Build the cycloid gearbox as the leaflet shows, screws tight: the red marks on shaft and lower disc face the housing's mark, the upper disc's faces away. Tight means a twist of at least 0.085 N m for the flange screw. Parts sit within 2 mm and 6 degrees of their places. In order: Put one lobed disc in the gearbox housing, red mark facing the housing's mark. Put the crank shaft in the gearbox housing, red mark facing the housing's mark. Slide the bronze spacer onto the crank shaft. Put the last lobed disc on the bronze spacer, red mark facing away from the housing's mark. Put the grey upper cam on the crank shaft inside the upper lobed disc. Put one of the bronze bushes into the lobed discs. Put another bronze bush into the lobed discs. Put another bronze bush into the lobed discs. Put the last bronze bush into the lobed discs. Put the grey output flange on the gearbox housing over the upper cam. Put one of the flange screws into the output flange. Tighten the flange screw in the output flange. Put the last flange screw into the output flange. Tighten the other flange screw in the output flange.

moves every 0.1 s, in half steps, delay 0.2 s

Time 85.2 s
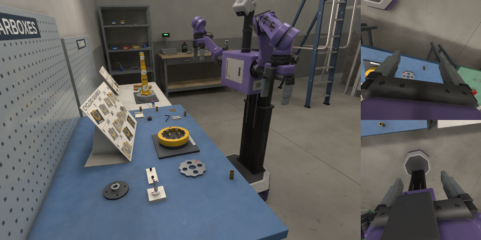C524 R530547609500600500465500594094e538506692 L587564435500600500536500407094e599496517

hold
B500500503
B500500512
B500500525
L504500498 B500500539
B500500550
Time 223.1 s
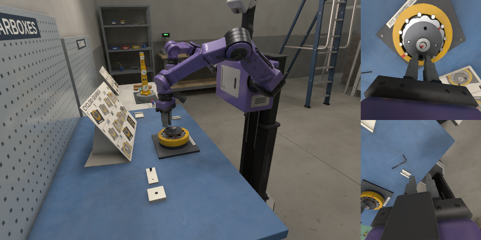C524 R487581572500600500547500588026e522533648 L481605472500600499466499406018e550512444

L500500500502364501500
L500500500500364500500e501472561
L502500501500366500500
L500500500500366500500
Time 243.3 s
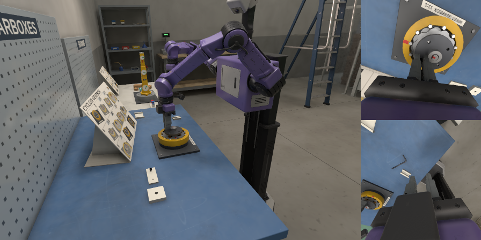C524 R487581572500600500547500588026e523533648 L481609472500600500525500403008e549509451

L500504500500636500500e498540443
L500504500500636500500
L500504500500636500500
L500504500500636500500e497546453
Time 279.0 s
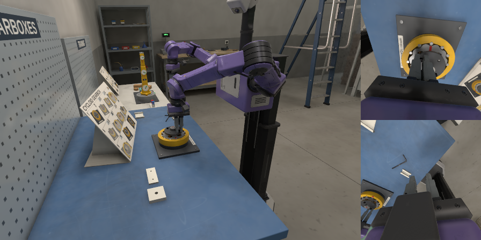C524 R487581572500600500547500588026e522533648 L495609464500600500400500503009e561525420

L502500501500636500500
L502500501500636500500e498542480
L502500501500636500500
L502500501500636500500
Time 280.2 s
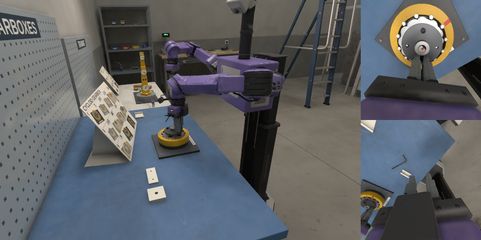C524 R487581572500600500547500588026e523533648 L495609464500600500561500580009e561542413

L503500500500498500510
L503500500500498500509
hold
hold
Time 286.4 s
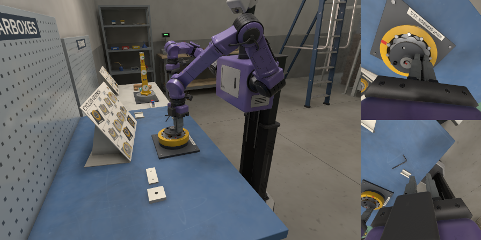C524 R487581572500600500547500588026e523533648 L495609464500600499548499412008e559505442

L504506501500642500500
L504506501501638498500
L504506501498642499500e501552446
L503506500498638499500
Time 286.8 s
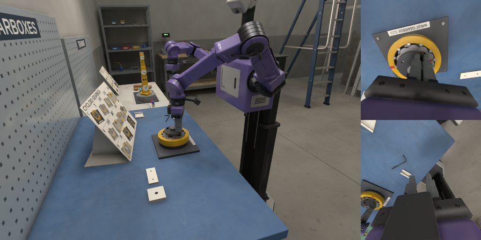C524 R487581572500600500547500588026e523533648 L495609464499600500467500406008e560512431

L503506500500638500500
L503504500501638498500e502552460
L501504498501640498500
L500504500500640500500
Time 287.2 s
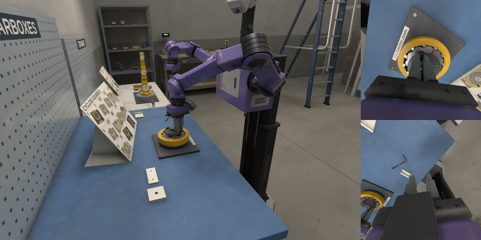C524 R487581572500600500547500588026e522533648 L495609464499600500408499461009e561521423

L500504503500640500500e499548473
L502504504500638500500
L502504501500638500500
L502504501500640500500e500544479
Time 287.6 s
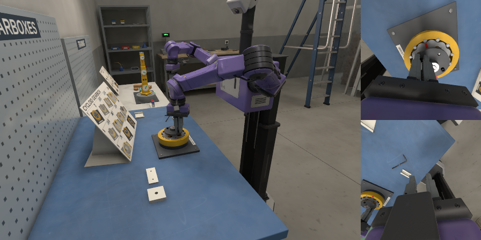C524 R487581572500600500547500588026e522534648 L495609464500600500410500543009e561529418

L500504500500640500500
L500504500500638500500
L502504501500640500500e502538486
L503502500500640500500
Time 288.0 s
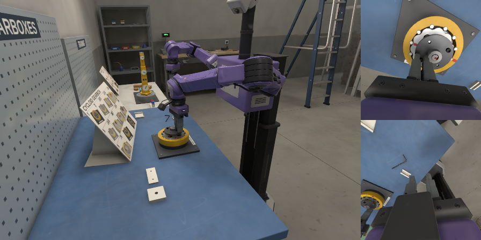C524 R487581572500600500547500588026e522533648 L495609464500600500471500596009e561536415

L502500501500632500500
L500500500501592498500e502524491
L500500500500548500500
hold
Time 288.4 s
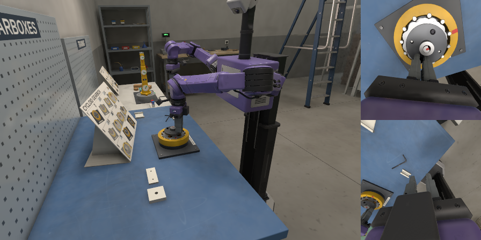C524 R487581572500600500547500588026e522533648 L495609464500600500551500586009e561541413

L500500500500502500500
hold
hold
L500500500500500500510
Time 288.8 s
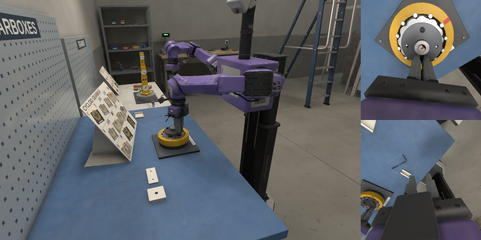C524 R487581572500600500547500588026e522533648 L495609464500600500560500580009e561542413

L500500500500500500508
hold
hold
L500494500
L500464500
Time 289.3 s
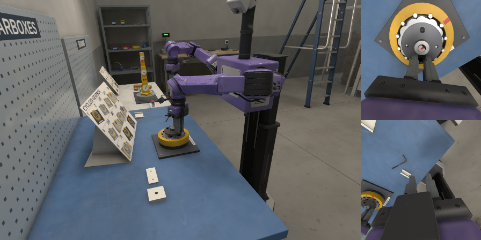C524 R487581572500600500547500588026e522533648 L495609464500600500560500580017e561542413

L504434495
L527426468
L553444434e575496464
L576474404e606520448
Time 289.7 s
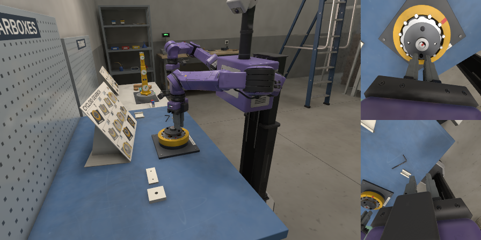C524 R487581572500600500547500588026e522533648 L496600463500600500560500580017e564538413

L584494391501500498540e618534450
L583508392501500498540e619542459
L574508406498500499540e605542471
L559508427498500499540
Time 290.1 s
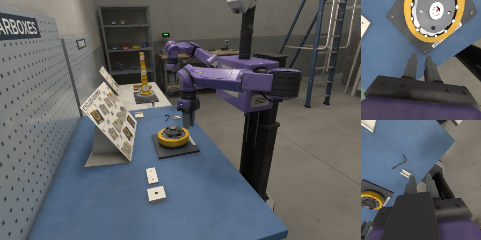C524 R487581572500600500547500588026e522533648 L510597445499600501560500580053e584543404

L544506445497500497532
L524504468
L512502486
L503500497
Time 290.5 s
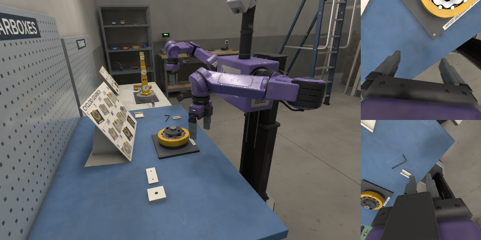C524 R487581572500600500547500588026e522533648 L518598434499600500560500580094e596548402

hold
hold
hold
hold
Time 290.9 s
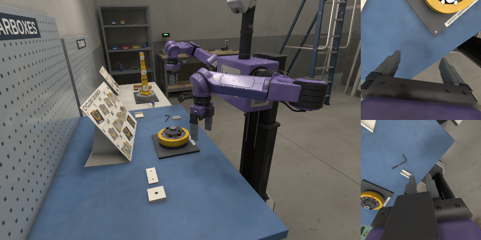C524 R487581572500600500547500588026e522533648 L519598434500600500560500580094e596548402

hold
hold
hold
hold
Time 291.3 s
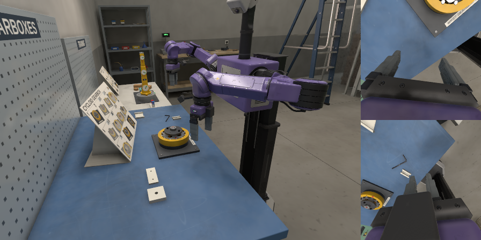C524 R487581572500600500547500588026e522533648 L519598434500600500560500580094e596548402

hold
hold
hold
hold
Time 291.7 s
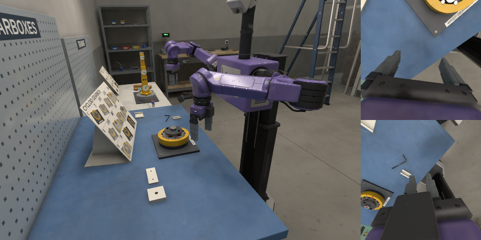C524 R487581572500600500547500588026e522533648 L519598434500600500560500580094e596548402

done
